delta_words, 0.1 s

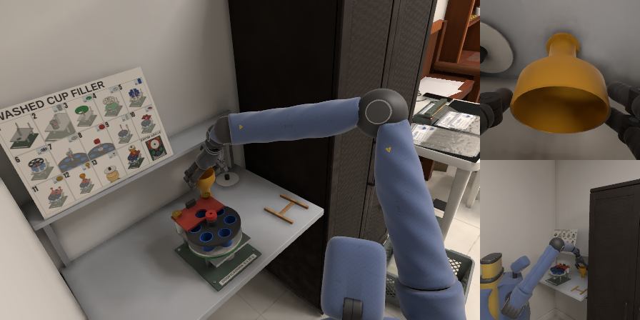R -216 721 1038, -36 85 38, -72 0 -70, 98, tips 0 -62 177, 15 60 178, -15 58 178. Base. Camera 838, -5 54 84, 100 10 0

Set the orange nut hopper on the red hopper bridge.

R right 0 close 7t500502500i500495500m500495500 B500500500
